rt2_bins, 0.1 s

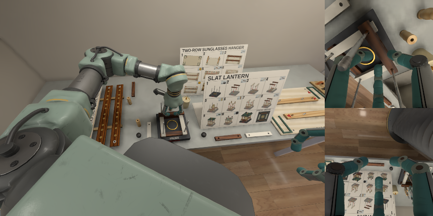R 297 -267 1117, 0 0 -100, -7 100 0, 48, tips 0 -32 147, 28 16 147, -28 16 147. L 440 133 895, 1 0 -100, 87 49 1, 30, tips 0 27 147, 19 -11 145, -16 -11 146. Base. Head 24 54. Camera 93 29 1426, 53 24 -81, 41 -91 0

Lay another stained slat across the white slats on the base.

0 128 128 128 128 128 128 169 128 128 128 128 128 128 128 128 128 128 128 143 128 129 128 159 128 133 128 133 125 128 122 125 128 128 128 128 128 128
